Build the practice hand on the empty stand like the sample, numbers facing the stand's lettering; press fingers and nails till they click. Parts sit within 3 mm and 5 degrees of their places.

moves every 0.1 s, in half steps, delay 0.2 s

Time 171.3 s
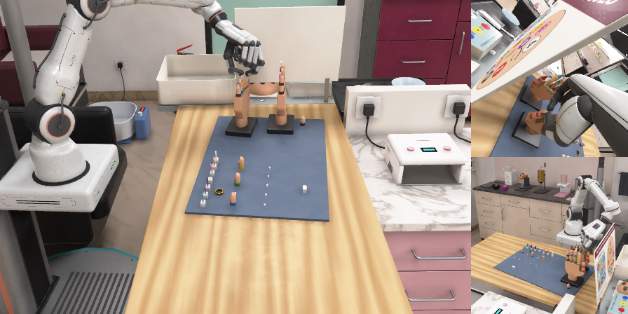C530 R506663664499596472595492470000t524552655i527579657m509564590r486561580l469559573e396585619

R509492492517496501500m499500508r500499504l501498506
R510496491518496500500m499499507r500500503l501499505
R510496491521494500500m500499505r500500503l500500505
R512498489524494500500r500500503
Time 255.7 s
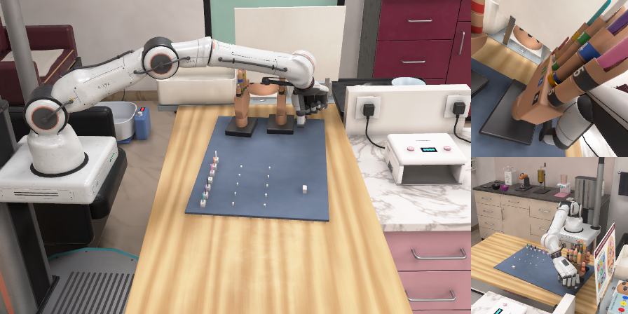C530 R557702651508600501532496595013t524542654i524591656m509562605r486557594l469555585e445622602

Rt500503500i501495500
Rt500503500i501495500
Rt500504500i501495500
Rt500504500i500495500
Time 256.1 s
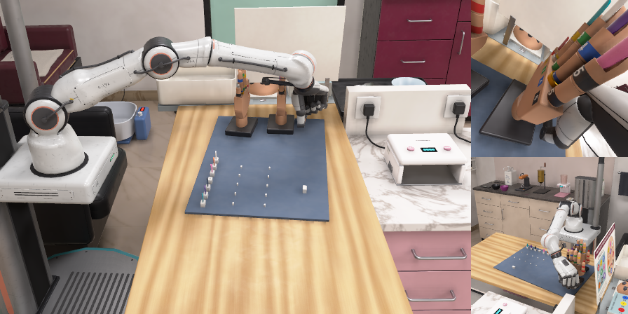C530 R557702651508600501532497595007t524545655i525585657m509562605r486557594l469555585e445622602

Rt500500499i500499499
Rt501502498i501497498m500500498r500500498l501500498
Rt501505497i501494496m500499495r500500496l501501496
Rt501507498r500500496
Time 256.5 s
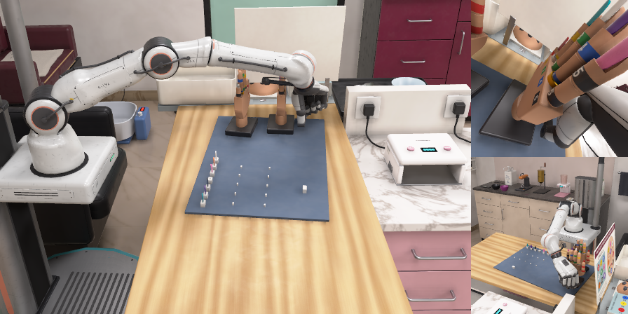C530 R557702651508600501532496595003t524547655i526582657m509562605r486557594l469555585e445622602

Rt501508498i501493497m500500495r500500496l501501496
R497492500m500500495r500500496l501501497
R499484499m500500496r500500496l501501497
R499474496m500500496r500501496l500501497
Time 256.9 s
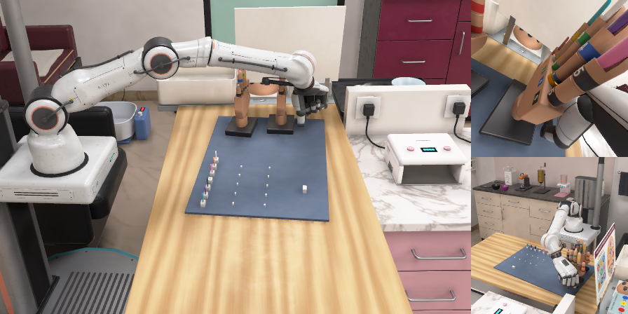C530 R557702651508600501532497595001t525548654i526581656m509561600r486557589l470556580e445622602

R498470491m500500496r499501496l500501497
R495470480m500500496r499501496l500501497
R495474467m500501496r499501496l500501497
R491480449
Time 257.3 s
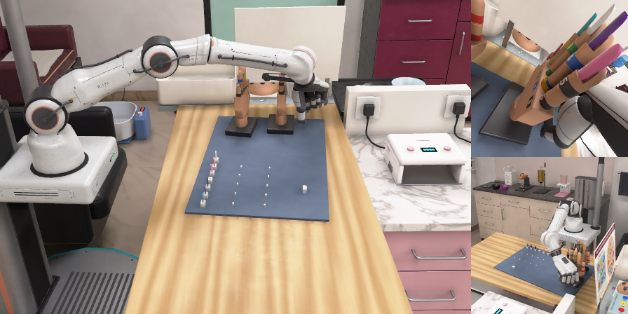C530 R557698651508600501532496595001t525548654i526581656m510562594r486558584l470558576e444621602

R489488440m500502498r500502498l500501498
R491494451
R493498466
R492498464r499502499
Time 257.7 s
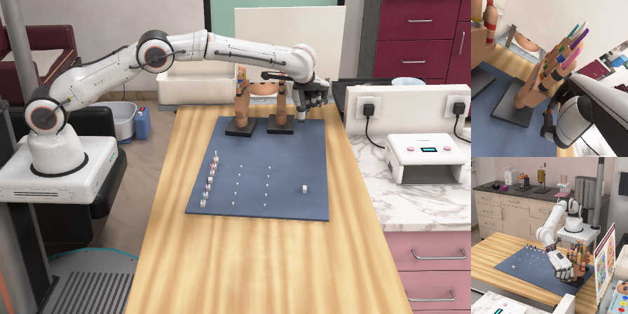C530 R556694641509600501532496595002t525548654i526581656m510563590r486559580l469559573e443615597

R490496450
R493494442
R492494440
R473494443
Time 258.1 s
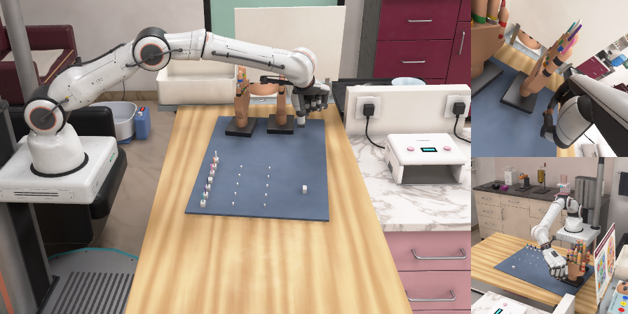C530 R555694632509600501532496595002t525548654i526581656m509564589r485561579l469560572e441612594

R449496452
R426496462
R408498470
R399500480
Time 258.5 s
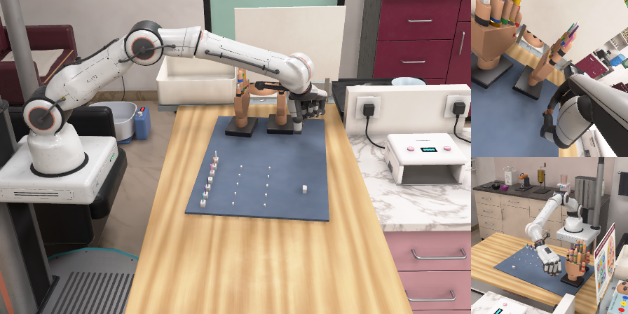C530 R549693620509600501532496595002t525548654i526581656m509564589r485561579l469560572e437605588

R394502487499498501500
R391504493
R391504496
R390506500
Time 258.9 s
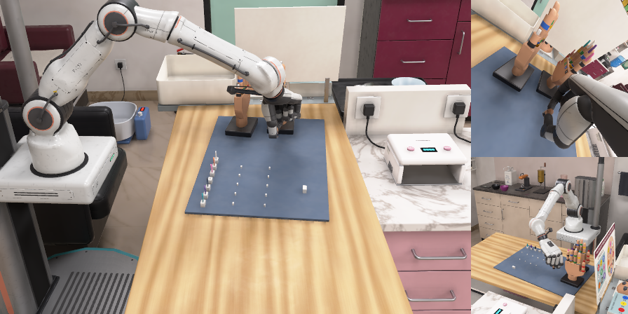C530 R528694615510600501532496595002t525548654i526581656m509564589r485561579l469560572e422587587

R392508503
R398510506
R403510506
R417510507
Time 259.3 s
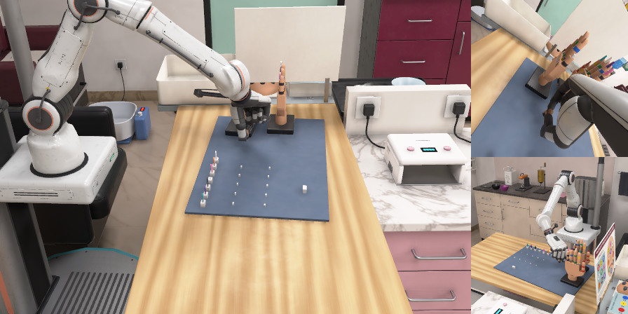C530 R505695615510600500532496595002t525548654i526581656m509564589r485561579l469560572e405576587

R434510508
R459510505
R476508503
R489506499
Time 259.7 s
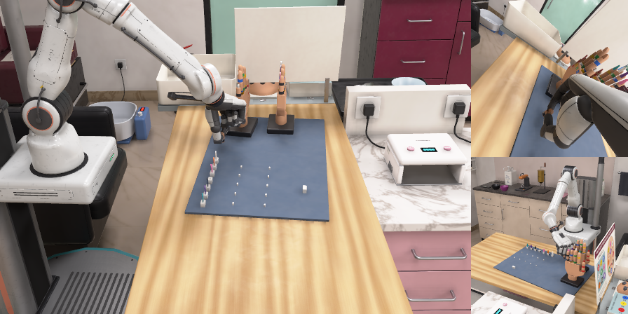C530 R487698617510600500532497595002t525548654i526581656m509564589r485561579l469560572e393570588

hold
hold
hold
hold
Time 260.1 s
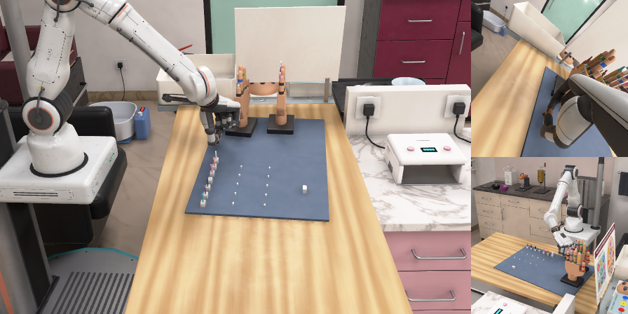C530 R484699617509600500531497595002t525548654i526581656m509564589r485561579l469560572e392570588

hold
hold
R497508500506500497500
R497516500510500493500
R499516499509502495500
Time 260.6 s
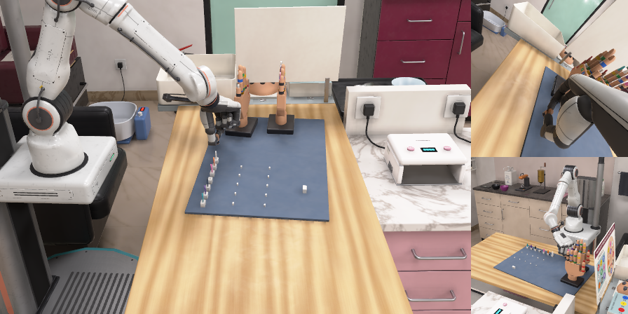C530 R484699617509600501531497595002t525548654i526581656m509564589r485561579l469560572e392570588

R499508499
R499504499
hold
hold
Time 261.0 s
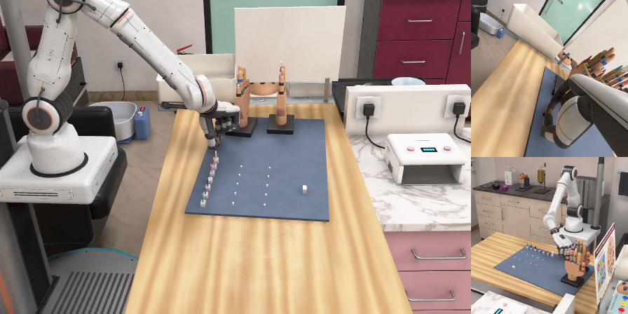C530 R484702617511599505532491594002t525548654i526581656m509564589r485561579l469560572e394571587

R497500500t500505498i501494498
R497498500t500502499i500498499
R499498499t500499500i500501500
R499496499t500499500
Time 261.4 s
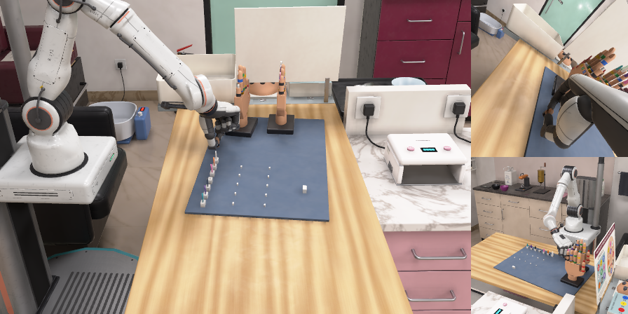C530 R484702617511599505532491594002t524548654i526581657m509564589r485561579l469560572e395571587

R499490499t500498500i500502500
R499480499t501498500i500502500
R499462499500504500500t500494500i499507499m500499503r500499502l500499502
R497444500500512500500t500493500i499509499m500499508
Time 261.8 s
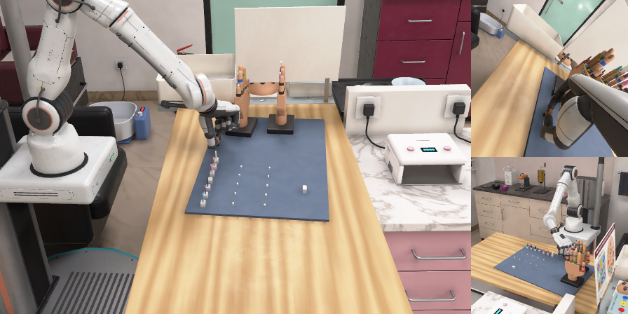C530 R484701617511599505532491594006t524546654i526583657m509564589r485561579l469560572e394571587

R496432498500528503500t500496500i499507500m500498510r500497508l501497507
R496424496498544504500m499499510r500498506l502496506
R493430493498552504500m499500507l501498507
R489438491498552504500m500500505r500500503l501499505
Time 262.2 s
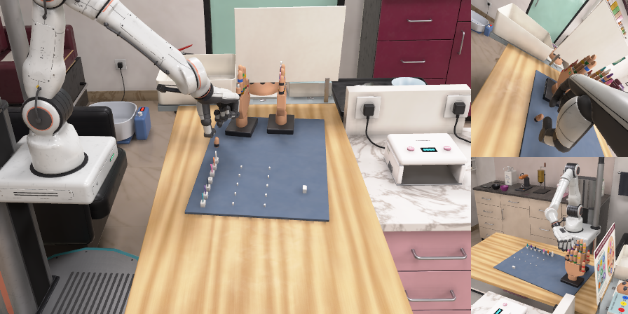C530 R484689617511599504546492588015t524540654i525592656m509562599r486558585l469557577e384567588

R489448488500550503500l500501504
R489456488500544503500r500500503l501500503
R488464487498542504500r500500503
R488470487498540504500t500500501r500500503
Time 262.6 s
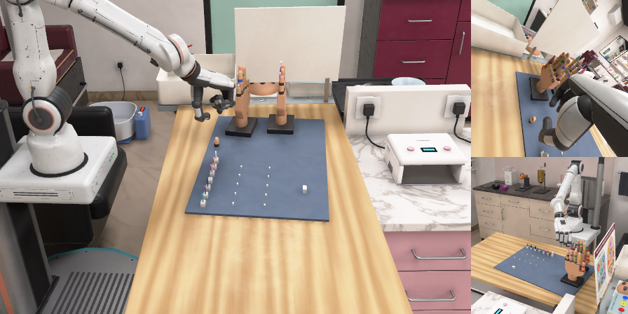C530 R482676615509600500576493564015t525540654i524593656m509561605r486558590l469556583e364565589

R488472487500536503500
R487476485500534503500r500499502
R484480485500534503500
R484484488498536504500
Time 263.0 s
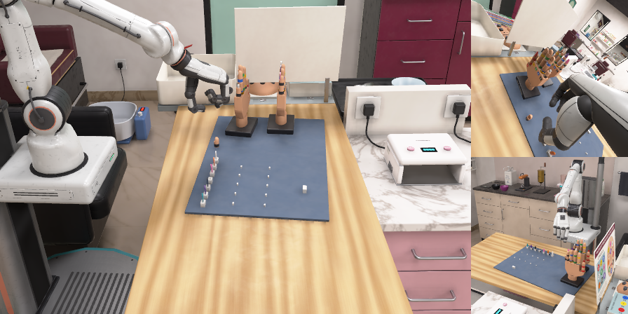C530 R479669612506600499592495540015t525540655i524593656m509561605r486558593l470555585e353566588

R482486489498536504500
R483490493500534503500
R486496505500534503500
R488502516498534504500
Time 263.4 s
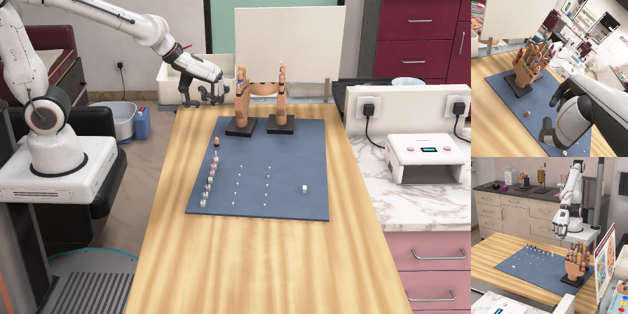C530 R475665610504600499599496514015t525540655i524593656m509561605r486557594l470555585e345567586

R493502525500532503500
R498504534501532504500
R502504536500528503500
R504502529500520500500
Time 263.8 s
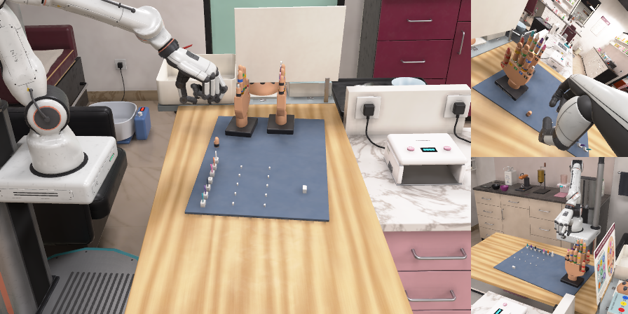C530 R473665615502600500599498489015t525540655i524593656m509561605r486557594l470555585e344567583

R502500514501510501500
R500500506
hold
R500500500500500500500
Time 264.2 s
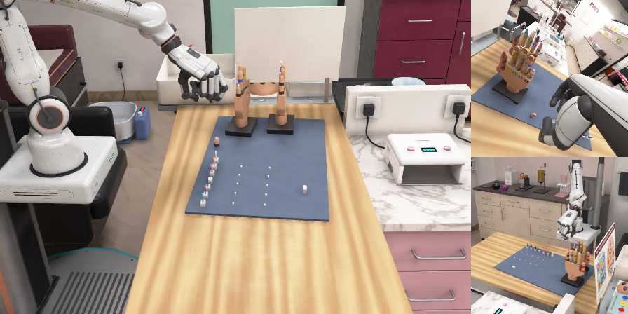C530 R474666620500600500597500476015t525540655i524593656m509561605r486557594l470555585e350566583

R499500499
hold
hold
hold
hold
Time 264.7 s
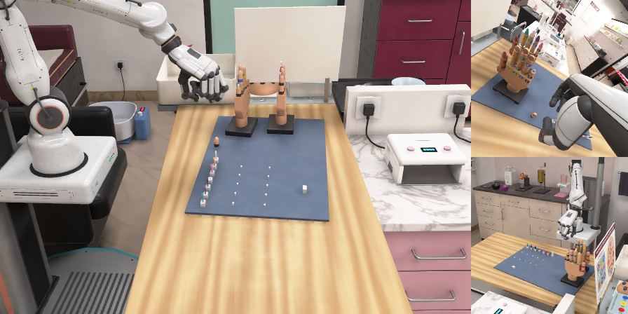C530 R473666620500600500597500476015t525540655i524593656m509561605r486557594l470555585e351566583

hold
R501500499
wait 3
R503504497499504499500
R509514495500506497500
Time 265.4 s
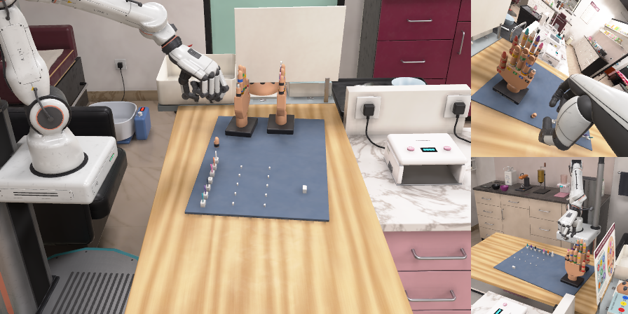C530 R474666620500600500597500476015t525540655i524593656m509561605r486557594l470555585e351566583

R516530494499512496500
R523546490497518494500
R526564490498524491500
R526574490496526490500
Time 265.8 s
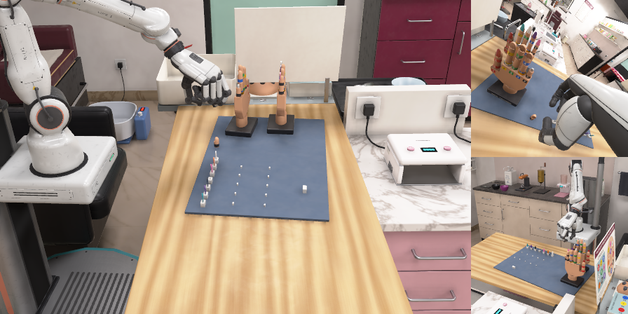C530 R476671619502600499595498470015t525540655i524593656m509561605r486557594l470555585e354566585

R520570493496524490500
R514560495496520493500
R507542496497512494500
R503524497499506496500
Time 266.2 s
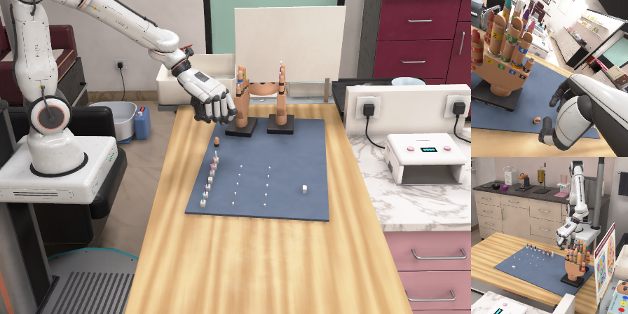C530 R482686618507600496588492453015t525540655i524593656m509561605r486557594l470555585e368565591

R497510497
hold
R499498499
hold
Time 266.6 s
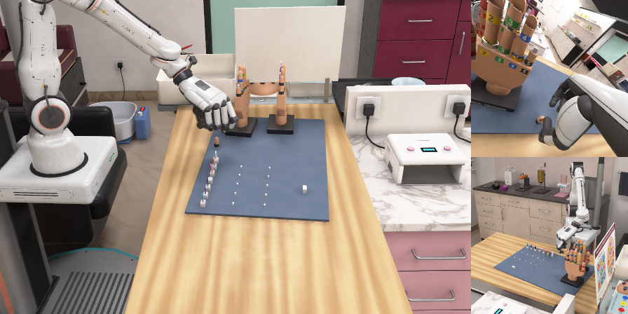C530 R482691617509599495586490450015t525540655i524593656m509561605r486557594l470555585e374566595

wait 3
R500510497500496500500
R499522499500492500500
R497524497500492500500
R496518498500494500500
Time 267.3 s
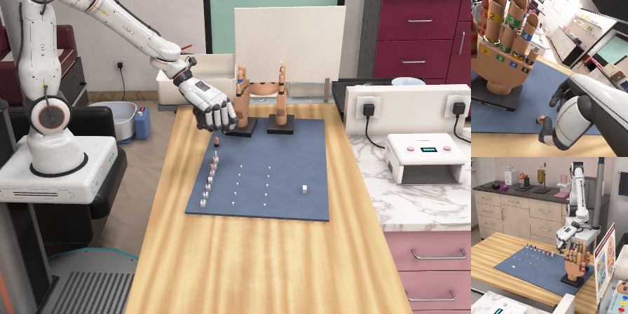C530 R483693617509599495587490451015t525540655i524593656m509561605r486557594l470555585e374566595

R497518500500496500500
R499520499
R500520497
R500514497
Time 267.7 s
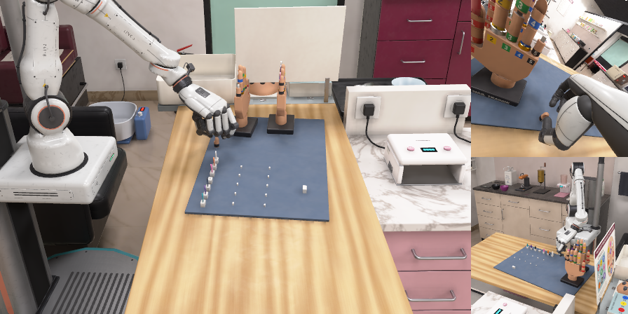C530 R482697617509600495589490455015t525540655i524593656m509561605r486557594l470555585e376566596

R499506499
hold
hold
Rt500503500i500497500
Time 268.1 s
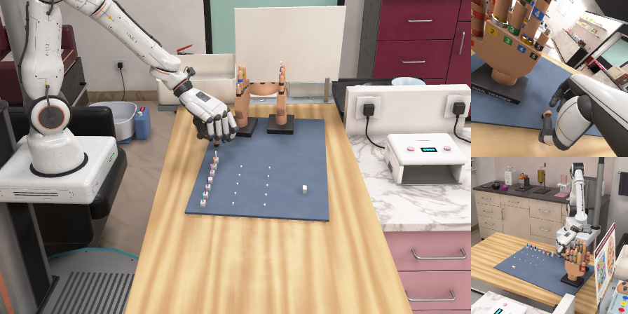C530 R482700617509599495589490455015t525540655i524593656m509561605r486557594l470555585e378567597

Rt500505500i500495500
hold
Rt500503500i501495500
Ri501495500
Rt500502500i501495500
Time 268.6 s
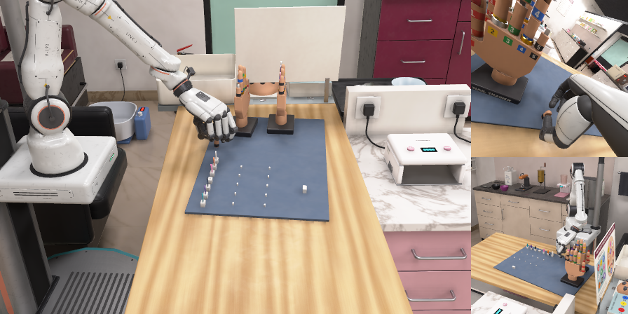C530 R482700617509599495589490455009t525544655i525589657m509561605r486557594l470555585e378567597

Rt499503500i500495500
Rt500504500i500495500
Rt500504500i500495500
Rt500500499i500498500
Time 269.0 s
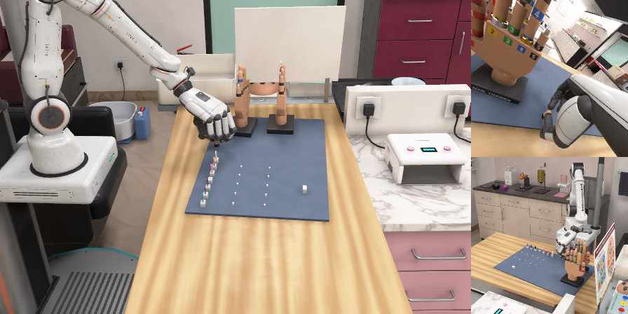C530 R482700617509599495589490455003t524547655i526583657m509561605r486557594l470555585e378567597

Rt501503498i501496498m500500499r500501499l500500499
Rt501508496i501493496m500500496r500500496l501500496
R499498499t501512495i502489494m500500495r500500496
R499490499t501510496m500500495r500500496l501501496
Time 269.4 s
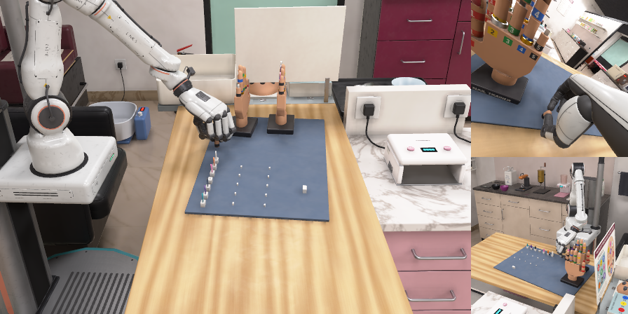C530 R482700617509599495589490455000t524549654i526579657m509561605r486557594l470555585e378567597

R500480500t501510496m500500495r500500496l501501496
R501464501500498500500t501508497i502492497m500500496r500501496
R504450504m500500496r500501496l500501497
R511432512500496500500i501492496m500500496r500501496l500501497
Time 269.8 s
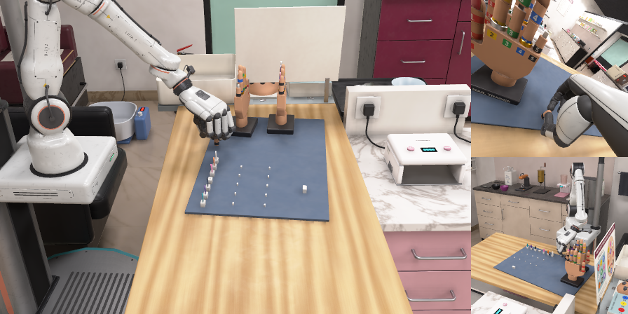C530 R482698617509599495589490455000t525552654i526577656m510561598r486557588l470556579e377566596

R519420521500496500500m500500496r500501496l500501497
R525414528500496500500t500510495i501491495m500501496r500501496l500501497
R532412536500494500500t501510495
R536412540500494500500t501511495i502489495m500502498r499502498l500501498
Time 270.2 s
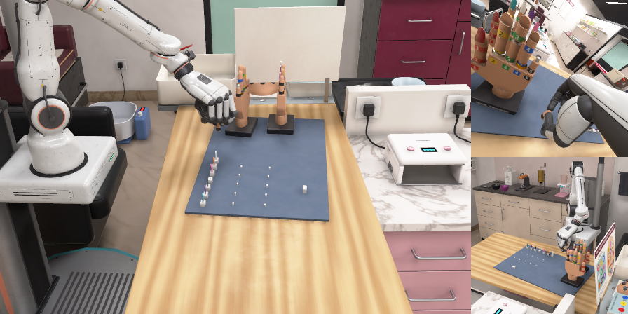C530 R485684620510599496590489457000t525552654i526577656m510562593r486558583l470558575e370565593

R537414542500494500500l500501499
R536422543500494500500t501510496i502491496r499502499
R535432542t501511495i502490495r500502499
R532444536500496500500t500508496i501493496
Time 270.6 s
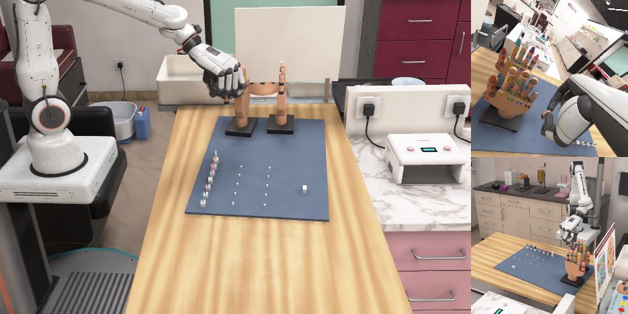C530 R493665629510599496591489461000t525552654i526577656m510564589r486560580l469559572e370565593

R525458528t500509496i501492496
R516474518501498499500t501510495i502491495
R511486512501498499500t501511495i502490495
hold
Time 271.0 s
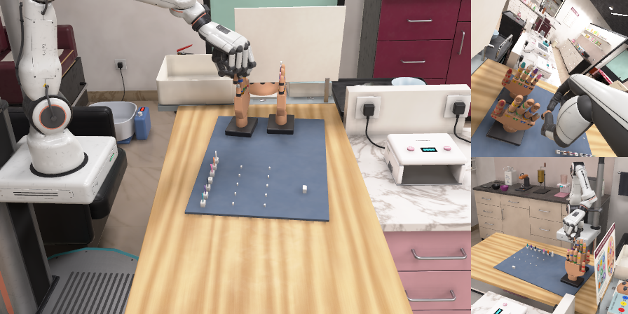C530 R500653637510599495592489464000t525552654i526577657m510564589r486561579l469559572e374566596

R500496500
R499496499
hold
hold
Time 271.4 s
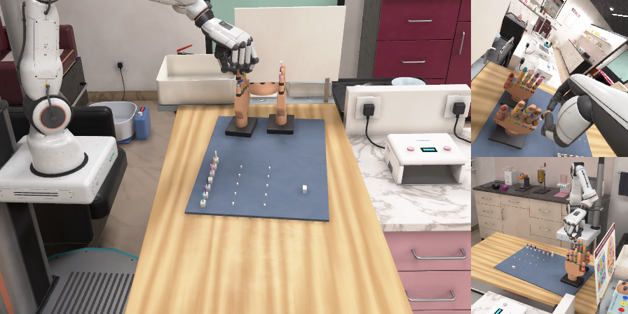C530 R502651639510599496593489464000t525552654i526577657m510564589r486561579l469559572e376566597

hold
hold
R499506496
R499516496
R499520496
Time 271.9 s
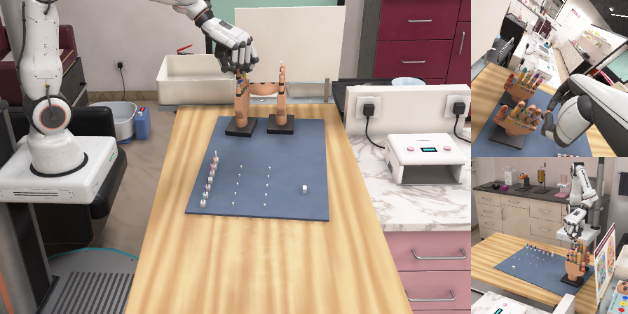C530 R502651639511599496593489464000t525552654i526577657m510564589r486561579l469559572e375566596

R500516497
R499510499
R499508499
R497506497501500499500
